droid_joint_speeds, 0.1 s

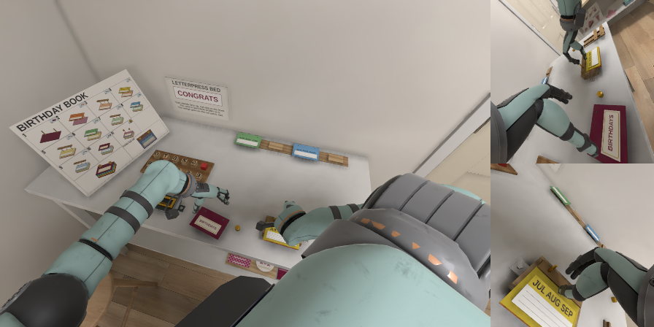R joints -16 57 -38 131 29 -111 146, 213 -355 854, -1 0 -100, 55 -84 0, 22, tips 12 22 105, 18 56 106, 4 56 106. L joints 59 -8 -58 46 98 -72 -40, 380 -193 904, 0 0 -100, 34 94 0, 81, tips 13 10 103, 18 -89 104, 3 -90 105. Torso joints 371. Base. Head -40 49. Camera 63 -53 1499, 49 -42 -76, -64 -77 1

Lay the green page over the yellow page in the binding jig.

[0.01, 0.17, 0.44, 0.37, 0.59, -0.37, -0.05, 0.74, 0.000, 0.000, 0.000, 0.000, 0.000, 0.000, 0.000, 0.000, 0.000, 0.00, -0.01, 0.01, -0.03, 0.00, 0.01, -0.03, 0.00, 0.000, 0.000, 0.000, 0.000, 0.000, 0.000, 0.000, 0.000, 0.000, 0.003, 0.000, 0.000, 0.00, 0.00, 0.00]
